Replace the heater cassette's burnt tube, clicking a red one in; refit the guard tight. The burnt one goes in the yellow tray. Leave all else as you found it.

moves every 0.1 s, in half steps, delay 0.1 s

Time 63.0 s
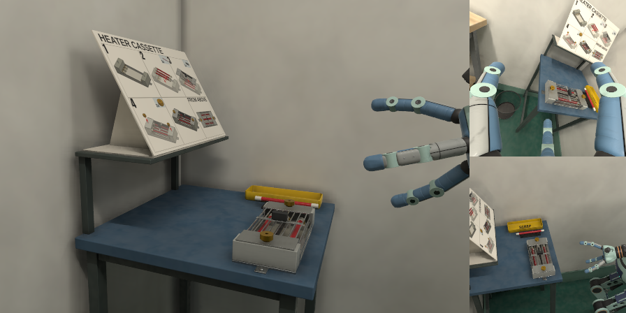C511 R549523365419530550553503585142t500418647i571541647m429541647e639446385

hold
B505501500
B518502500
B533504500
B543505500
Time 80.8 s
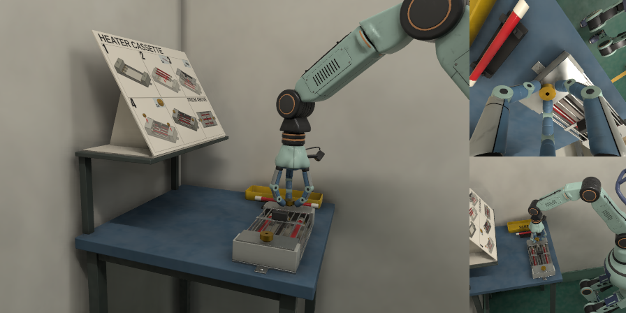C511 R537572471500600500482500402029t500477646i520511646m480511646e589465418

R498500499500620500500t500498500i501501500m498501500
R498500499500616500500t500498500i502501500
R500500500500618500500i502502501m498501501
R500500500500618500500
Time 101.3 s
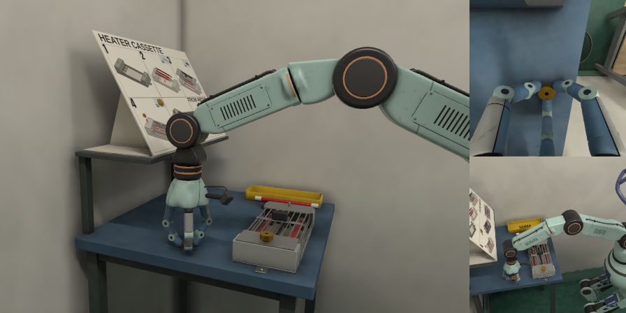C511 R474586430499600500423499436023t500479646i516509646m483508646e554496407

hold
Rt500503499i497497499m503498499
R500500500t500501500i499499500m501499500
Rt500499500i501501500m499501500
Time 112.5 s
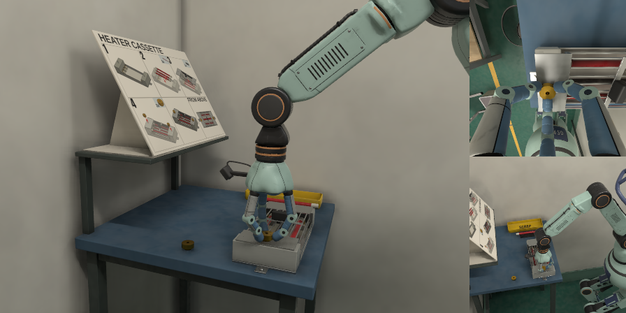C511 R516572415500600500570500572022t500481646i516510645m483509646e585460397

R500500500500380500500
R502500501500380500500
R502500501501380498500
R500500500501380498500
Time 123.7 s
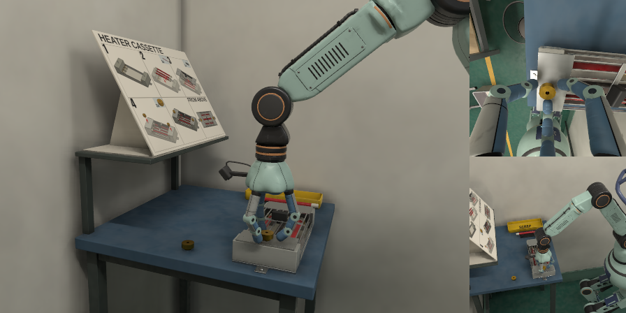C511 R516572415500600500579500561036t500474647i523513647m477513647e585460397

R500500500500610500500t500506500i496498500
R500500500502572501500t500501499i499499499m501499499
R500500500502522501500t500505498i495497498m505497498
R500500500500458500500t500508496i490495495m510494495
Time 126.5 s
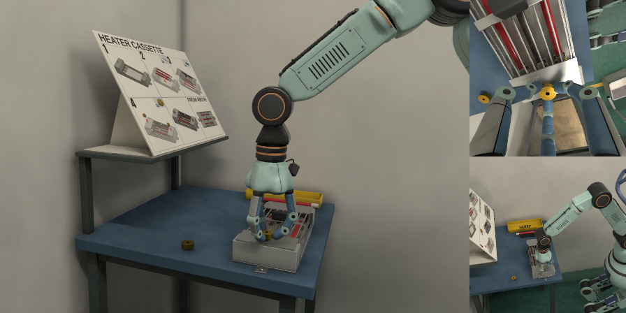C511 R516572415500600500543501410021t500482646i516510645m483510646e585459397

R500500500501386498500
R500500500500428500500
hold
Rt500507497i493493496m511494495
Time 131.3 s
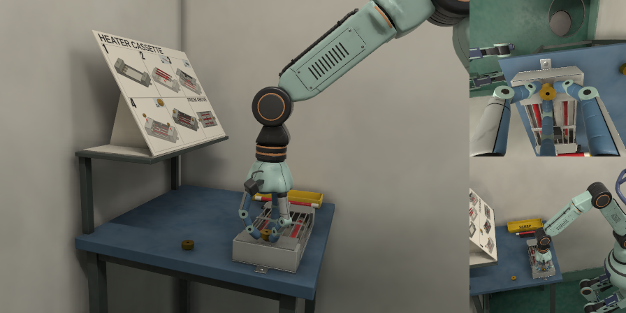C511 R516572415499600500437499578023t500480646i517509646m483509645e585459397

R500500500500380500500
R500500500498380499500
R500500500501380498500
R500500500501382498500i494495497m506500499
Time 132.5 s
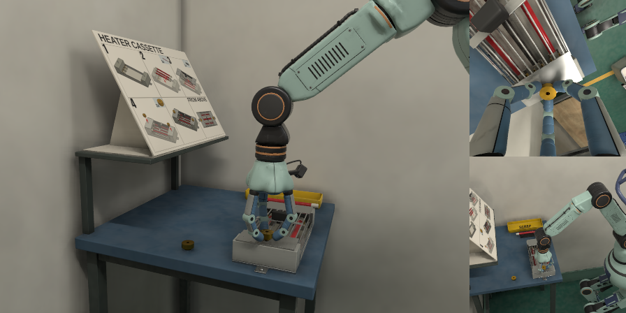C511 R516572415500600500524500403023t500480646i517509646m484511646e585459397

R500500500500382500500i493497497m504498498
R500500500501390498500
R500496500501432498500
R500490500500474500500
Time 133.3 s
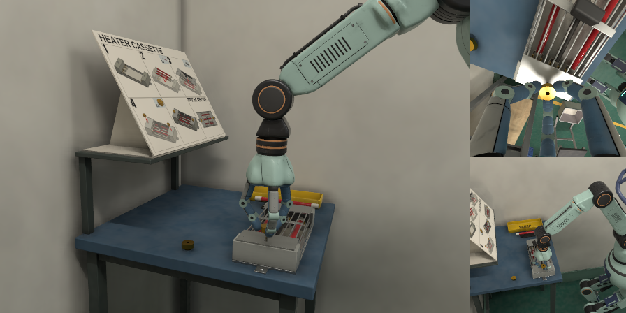C511 R516568415500600500590500455023t500480646i517509646m483510646e587459397

R500486500t500502499
hold
hold
hold
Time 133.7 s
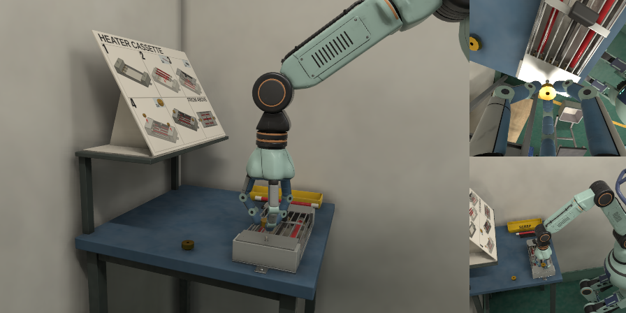C511 R516566415500600500589500455024t500480646i517509646m483510646e588458397

R492496502500518500500
R482490505500536500500
R471486512500558500500
R461486515500576500500t500503499i494497497m503499499
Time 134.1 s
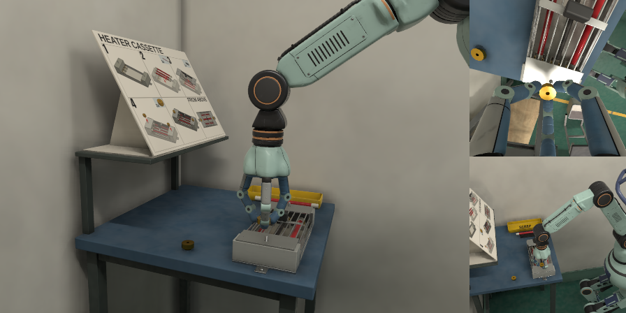C511 R513564416500600500580500440024t500480646i517509646m483510646e587458397

R454492518500586500500m504499499
R450496517500590500500t500504498i493496496m505498498
R450498517500592500500
R449500519500594500500t500503499
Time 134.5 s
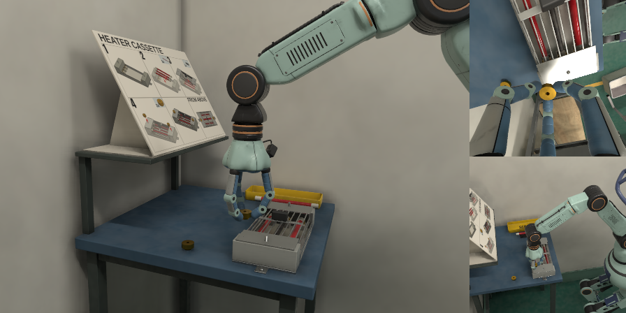C511 R503563420501600500527500404023t500480646i516509646m483510646e581463399

R451508520502592501500
R452518518502592501500
R459536514499590502500m505499498
R469554510499580502500
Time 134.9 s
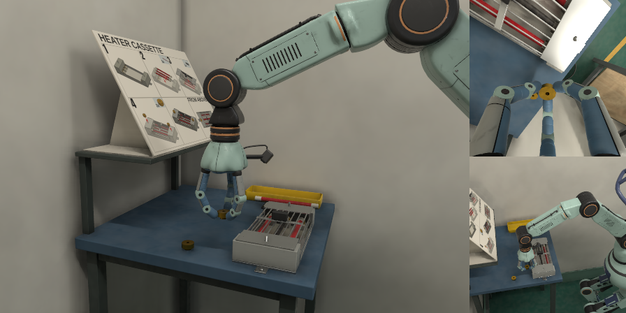C511 R493565423501600500459500409023t500480646i516509646m483510646e572471401

R484568506502562501500
R494572501502542501500
R501558498500526500500
R500538500500514500500
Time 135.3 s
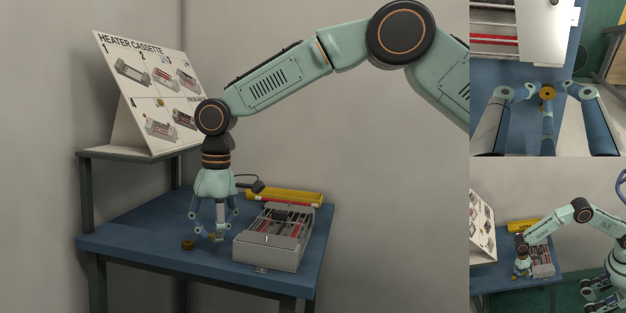C511 R489580424501600500426500433023t500480646i516509646m483510646e565478403

R500526500i495497498m504499499
R500520500t500502499i495498498m502500499
R500512500
hold
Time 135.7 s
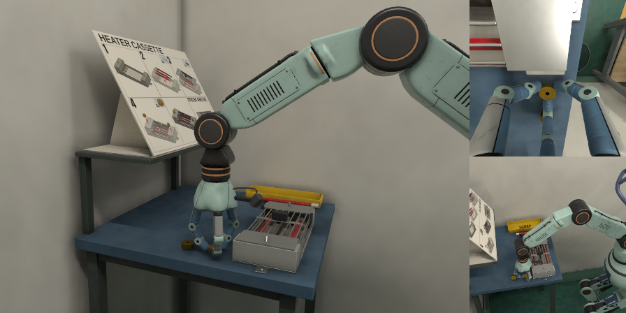C511 R489585425501600500423500436023t500480646i516509646m483510646e563481404

hold
hold
R500498500t500501499i498499499m502500499
Rt500500501i500499500m501500500
R500498500t500498500i502501500m498501500
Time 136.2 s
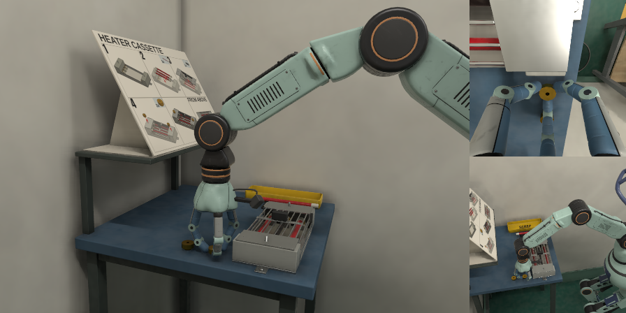C511 R489585425500600500423500436024t500480646i516510646m482510646e563481404

R500496500t500496500i503502500m496502500
R500480500t500491500i508505500m492505500
R500462500500498500500m493504500
R501438498500496500500
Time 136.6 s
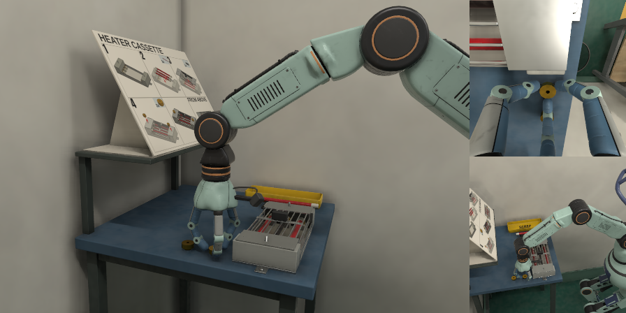C511 R489584425500600500423500436032t500475646i520512646m479512646e563480404

R504420501500494500500
R519414508500488500500i502501500
R538422518500480500500t500501500i500500501
R562450530500470500500t500504499i495497499m504497499
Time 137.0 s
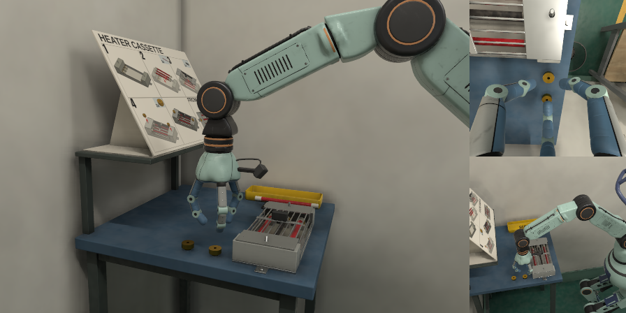C511 R491568425500600500427500432044t500470647i525515646m474515646e569473402

R580480539498462499500t500502500i499499500m501499500
R589496543498460499500t500503499i497498498m503498499
R591500544501460498500t500499501i501501501m500500501
R586504541501468498500
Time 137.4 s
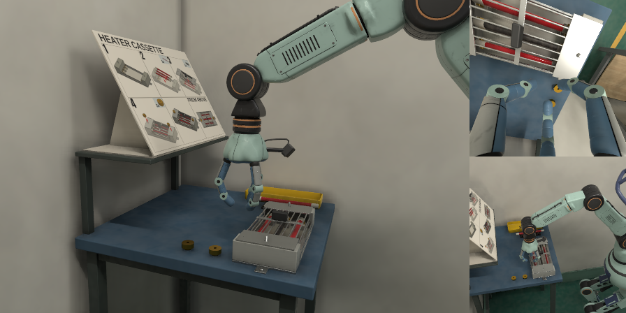C511 R507561433499600499447499415039t500473646i523513646m476514646e581464403

R573508535501476498500
R557510526501486498500
R537510517501494498500
R518506510
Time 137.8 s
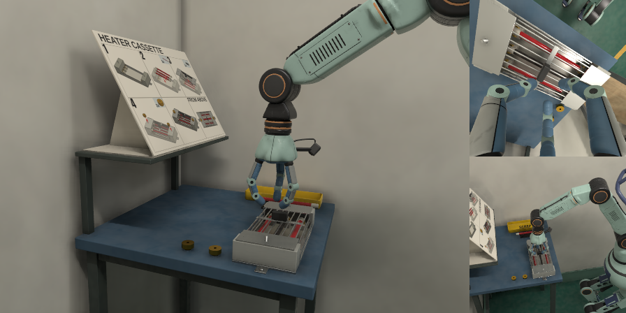C511 R523563441500600500464500407040t500471647i524514647m476514647e590458404

hold
hold
hold
hold
R501512498497500501500
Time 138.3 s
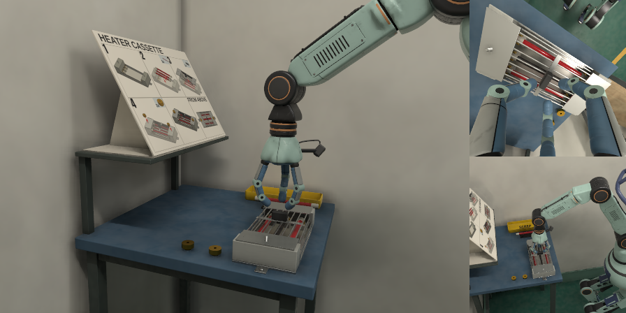C511 R525563442500600500464501407040t500471647i524514647m476514647e591458404

R501524498497498501500
R501530498
R501528498
R500524500
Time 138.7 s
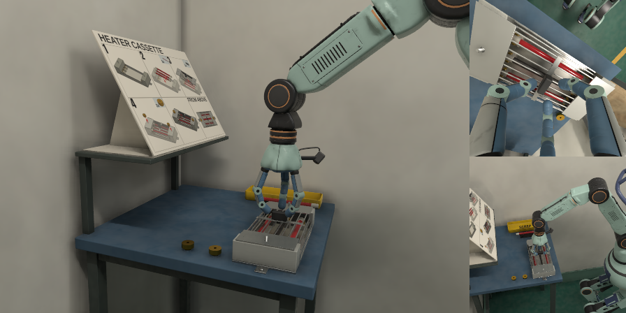C511 R525568441500600499465499406040t500471647i524514647m476514647e590459405

R500520500
R500512500
hold
hold
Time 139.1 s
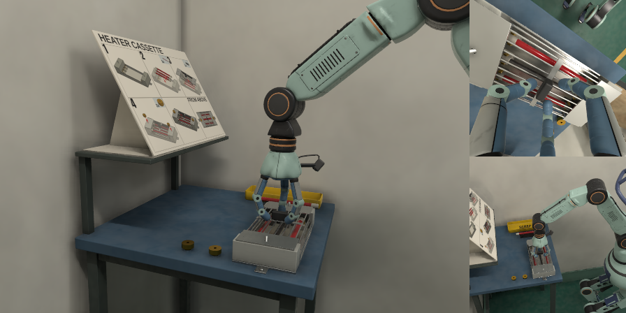C511 R525572441500600499465499406040t500471647i524514647m476514647e588460406

Rt500507500i494496500m505497500
Rt500504499i498498499m502499499
Rt500506498i493496497m507497498
Rt500506500i495497500m504498500
Rt500504501i497498501
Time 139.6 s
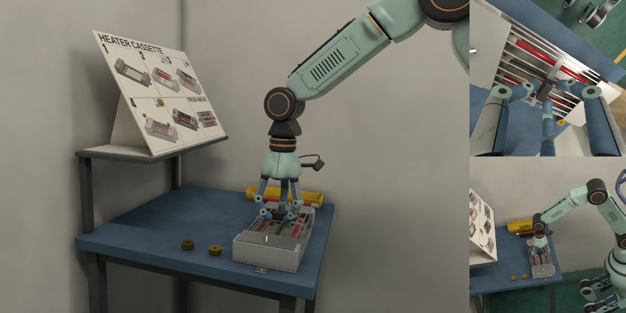C511 R525572441500600499465499406029t500477646i519511645m480512646e588460406

Rt500503501i498499501m502499501
Rt500498500i496498500m503498500
Rm504497500
Rt500505498i497498498m503498498
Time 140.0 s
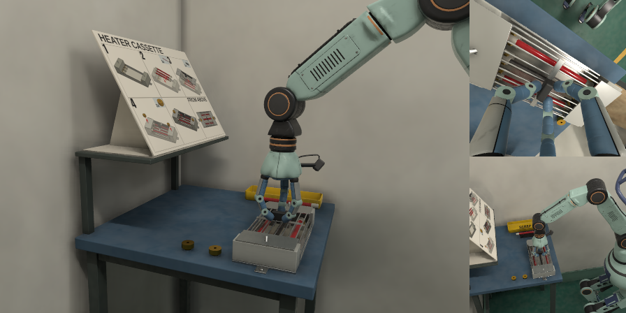C511 R525572441500600499465499406023t500479647i516509647m483510646e588460406

Rt500509497i494496496m506497496
Rm505497497
Ri496497498
R500498500m501497500
R500490500
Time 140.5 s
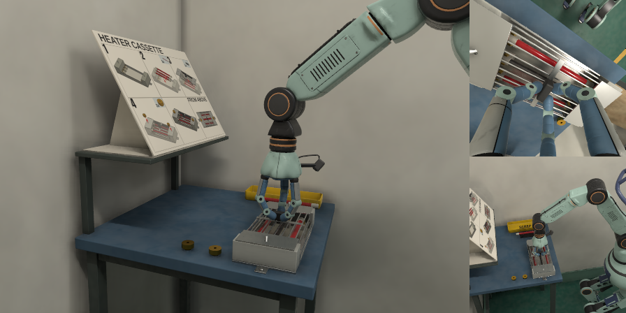C511 R525572441500600499465499406015t500482646i512508644m488508644e588460406

R500480500t500507498i498497499
R500470500m502497499
R500468500
R500472500
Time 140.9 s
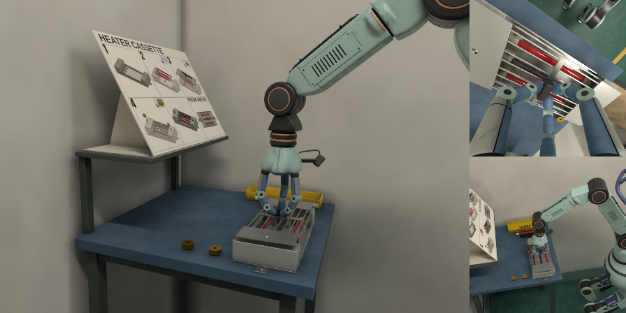C511 R525568442500600499465499406015t500482647i512508645m487508645e590459405

R500480500
R500488500
Rt500506497i499495499
hold
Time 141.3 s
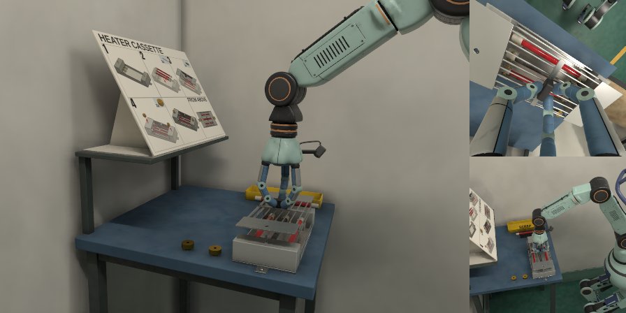C511 R526564441500600499465499406015t500482647i511509645m488508645e591458404

hold
R490492508
R478486519t500507497m500496499
R464486531
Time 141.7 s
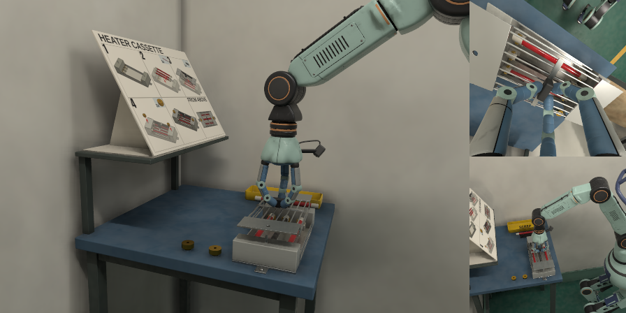C511 R525563442500600499465499406015t500482647i512508645m488508645e591458404

R452490542502500501500
R443496549
R439500551503500499500
R435500553
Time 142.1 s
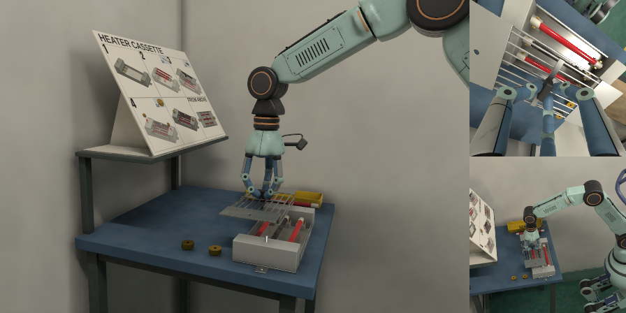C511 R515561451500600500465500406015t500482647i512508645m488508645e584464409

R434500555503500502500
R438500552
R442506550
R449522543502500501500
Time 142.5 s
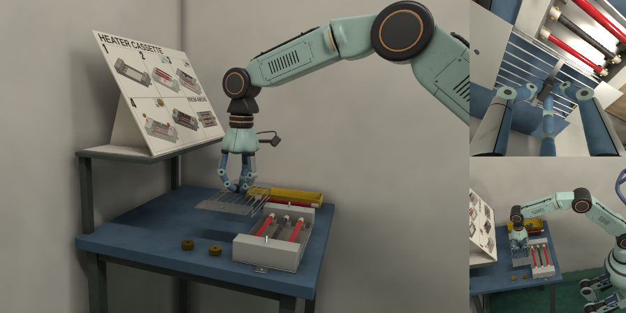C511 R501561462500600501465501406015t500482647i512508645m488508645e573476417

R462540532
R480552515
R494554506502500501500
R500544500i500496499m500496499
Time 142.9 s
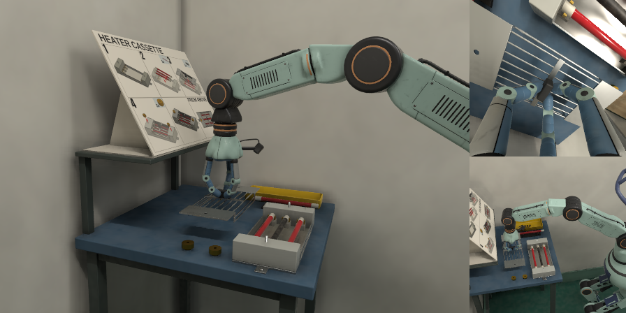C511 R493569469500600501465501406015t500482647i512508645m488508645e565489422

R500530500
R501522498
R500518500
hold
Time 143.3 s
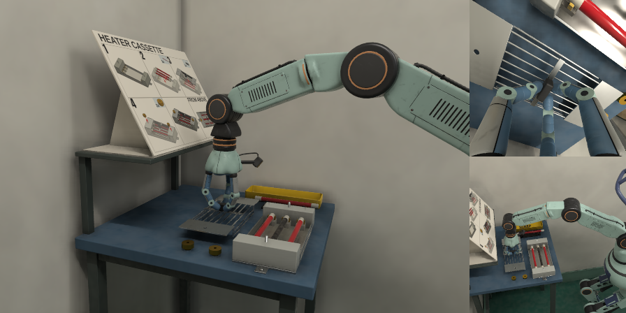C511 R493577469500600502465502406015t500482647i512508645m488508645e564491423

R500502500
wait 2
Rt500504499i500498500m500498500
R500498500t500501500i500500501m501500500
Rt500498500i502501500m498501500
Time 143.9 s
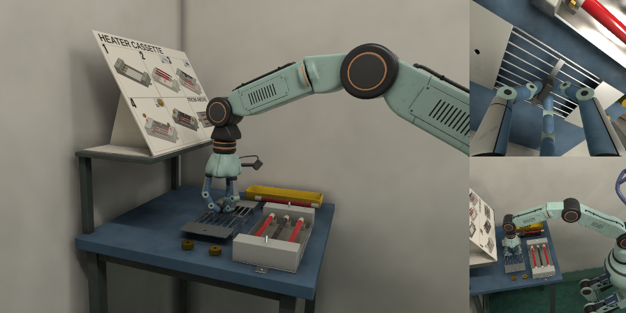C511 R493578469500600502465502406016t500481647i512508645m487508645e564492423

R500496500t500496500i504502500m496502500
R500482500500502500500t500492499i509504500m491504500
R503466499498510499500i510504501m491504501
R514452490497530501500i507503501
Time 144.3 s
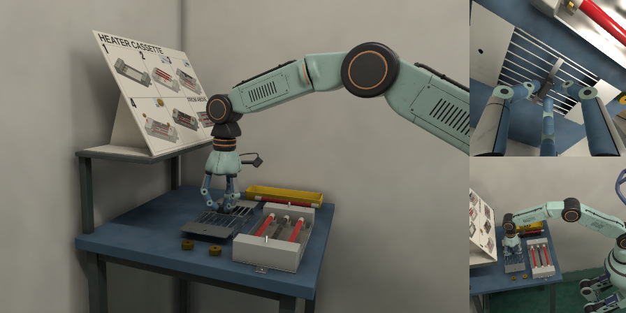C511 R493575469500600502464502407027t500476647i517511645m483511645e564491423

R527450477497552501500t500499500
R542466466497572501500
R553490456498584499500
R557502454498586499500
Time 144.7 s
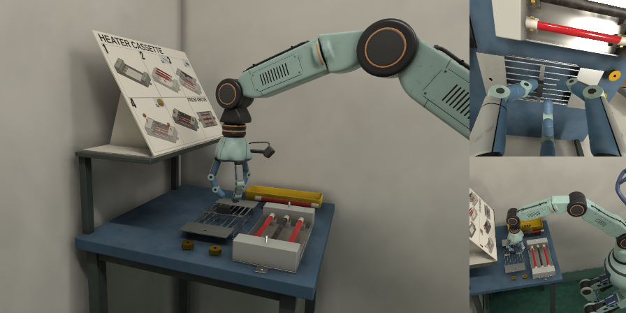C511 R500567464499600500428500431036t500473647i522513646m478513646e570481419

R558502453498588499500
R558502453498590499500
R557504454498586499500t500501500
R558510453500580500500t500504499i496498499m503498499
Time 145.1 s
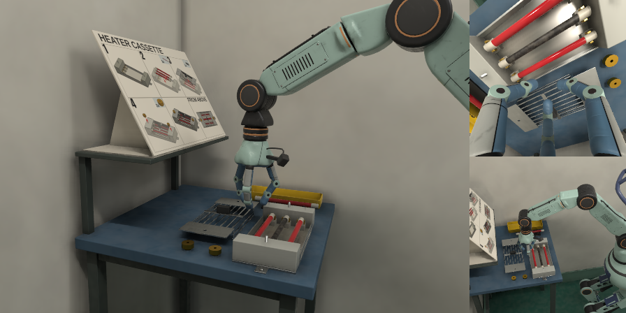C511 R512568453499600500401499490036t500473647i522513646m478513646e579469413

R557516454501568498500t500505500i497498500m503498500
R545516462498546499500t500501500i499500500m500500501
R528512476498526499500t500502499i497498499m503498499
R514506490498512499500t500501500i500500501m501499500
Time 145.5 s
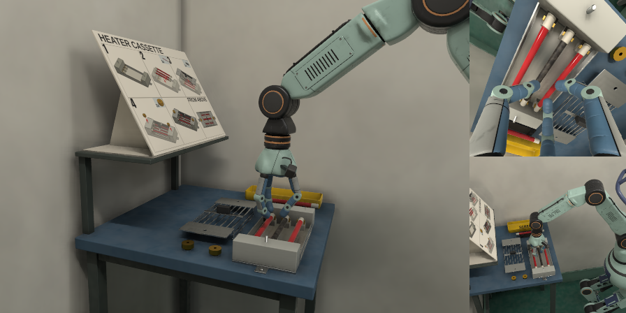C511 R523571444499600500405499533030t500477646i520512646m479512646e586462407

R504502498t500503499i497498499m503498499
Rt500505499i494496498m506497498
Rt500505498i493496497m506497498
Rt500499500i499500500m500500501
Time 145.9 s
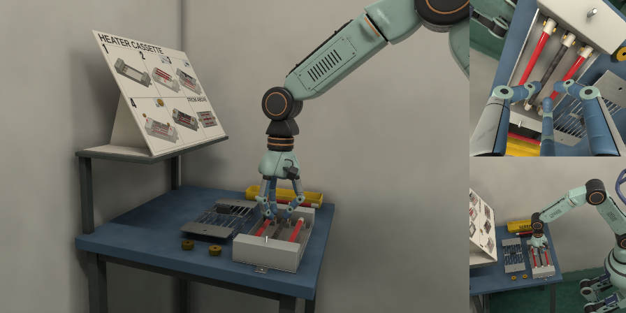C511 R524572444500600500407500536021t500481645i516509645m484509645e587461407

Rt500496502i505503502m496502502
Rt500496502
hold
R500502500
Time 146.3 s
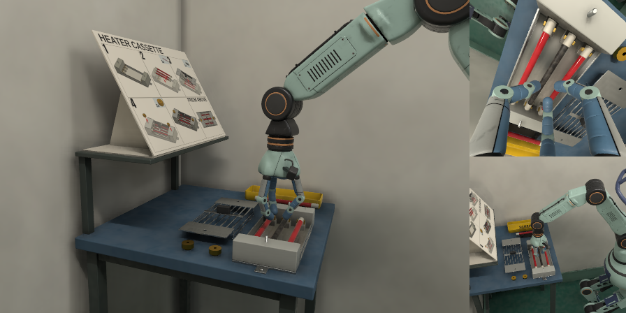C511 R524572444500600500407500536027t500478646i518511646m482511646e587461407

R501514498
R501528498
R498534499
R498534499
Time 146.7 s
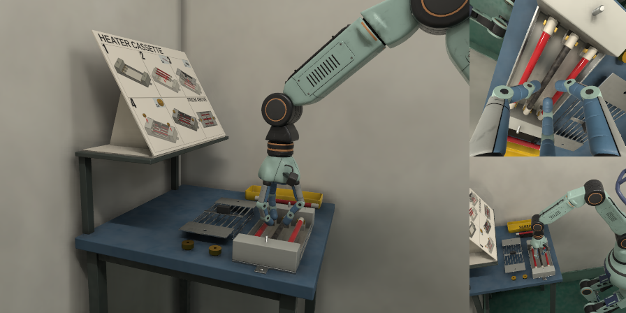C511 R524576443500600500407500535028t500478646i519511646m481511646e586462407

R501530498500498500500
R500524500
R500514500
hold
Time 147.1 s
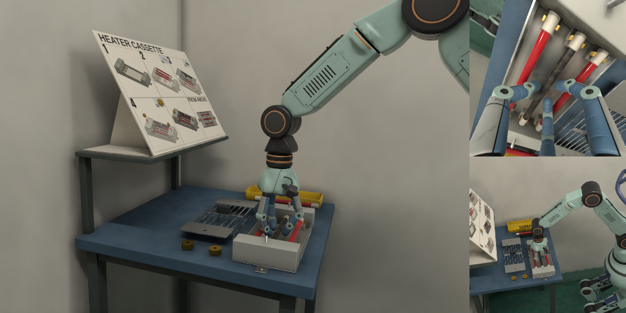C511 R524582443500600500406500535028t500478646i519511646m481511646e583464409

hold
Rt500505500i496498500m504498500
hold
Rt500505500i496498500
Rt500499499i496498500m504498500
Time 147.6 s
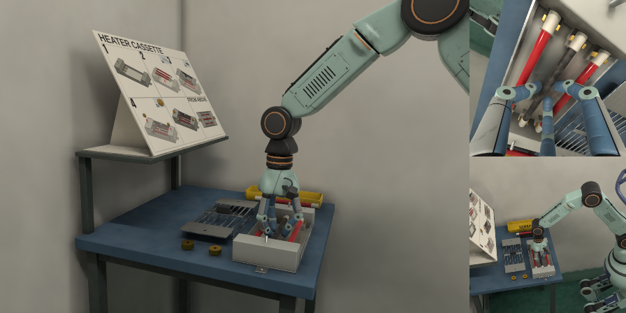C511 R524582443500600500406500535022t500481647i516510646m484509646e583464409

Rt500499499i496498500m504498500
Rt500506498i496497498m504497498
Rt500513495i489493493m511493493
Rt500519492i483490488m517490488
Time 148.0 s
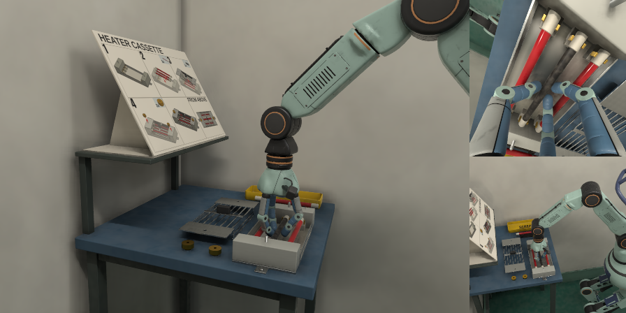C511 R524582443500600500406500535016t500481647i512507646m488507646e583464409

Rt500519491i484490489m516490489
R499492502t500519491i489490492m512490492
R499484502t500519490i491490493m509490493
R500480500
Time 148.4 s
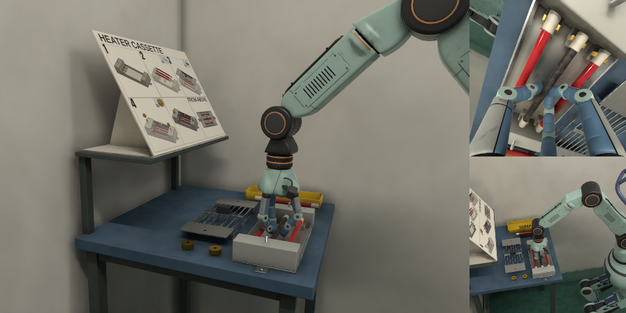C511 R524581443500600500406500535008t500483646i506507642m494507642e583464409

R500480500
R500470500
R500460500t500519490i492489494m508489494
R500462500
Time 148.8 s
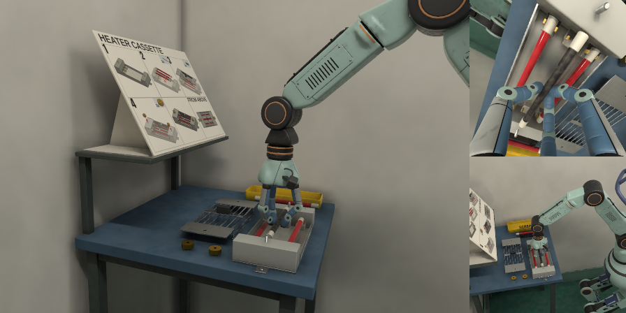C511 R524575443500600500406500535007t500483646i506507642m494507643e585462408

R500468500
R500482500501500498500i493488493m507488493
R500494500
hold
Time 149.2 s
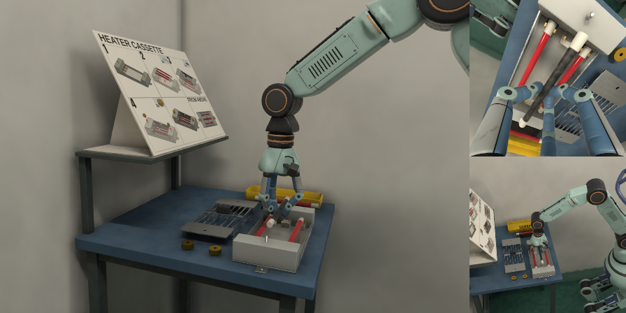C511 R524570443500600500406500535008t500483646i506506643m494506643e588460406

hold
R503490514500496500500t500517491i497490496m503489496
R508480532503490499500t500516492i499491498m501491497
R514476555507476497500t500515493i501492499m499492499
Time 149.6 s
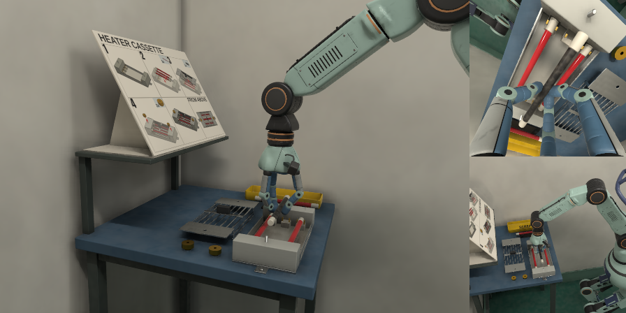C511 R525568446500600501405500533008t500483646i507506643m493506643e588460406

R516476573509460494500t500514493i502493499m498492499
R517484589511446491500i503493499
R518494594515438488500t500513494i503493500m498493500
R522500597514432486500i503493500m497493499
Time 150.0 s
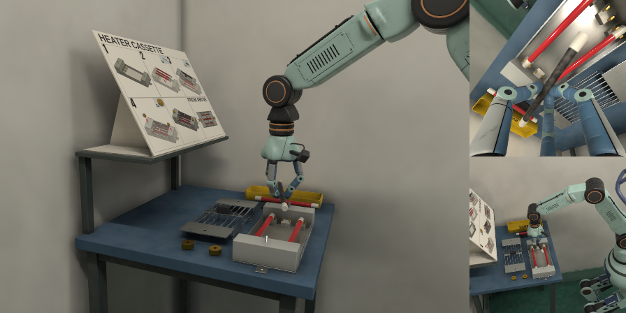C511 R528564462504600508400504501009t500482647i508507643m493507644e588461410

R522500597514430483500
R521500598515430481500t500512494
R519502597513432480500
R520502596511432476500i503494500m497493500
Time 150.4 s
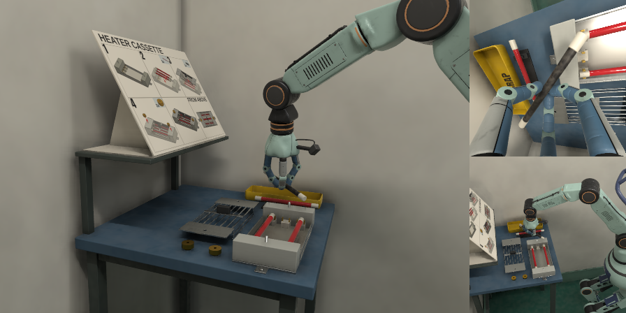C511 R533564484508597521414518452009t500482647i508507644m492507643e586465416

R521504598512434475500
R520512596511442476500
R520522593509450480500
R518532584507462483500
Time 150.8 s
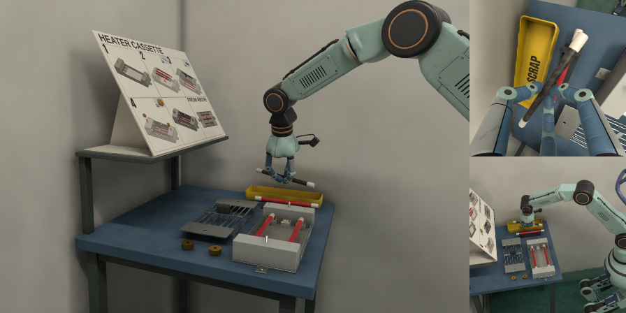C511 R538566505513594533449534421010t500482647i508507644m492507644e584472424

R516536573505474486500
R511530556503484492500
R507520536503490495500
R503510517
